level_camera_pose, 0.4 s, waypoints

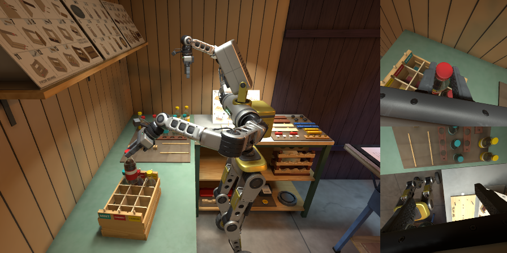R -22 317 1400, 0 100 0, -13 0 99, 110. L -263 499 744, -76 63 -14, -18 0 98, 28. Base. Camera 826, 0 45 89, 100 0 0
R495579600500600500487500599110 L434625436424563486482500598028 B500500500

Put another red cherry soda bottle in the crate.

L434648436424563486482500598000
